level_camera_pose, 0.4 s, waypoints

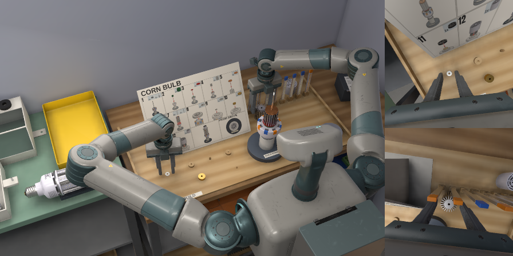R 258 1396 1317, 0 100 0, 93 0 36, 71. L -132 1432 1025, 0 100 0, 99 0 11, 37. Base. Camera 1468, -2 76 65, 100 2 0
R564849579500600500593500536071 L467858506500600500599500511037 B500500500

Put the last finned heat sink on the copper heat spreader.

R564850579500600500593500536071 L467858506500600500599500512037
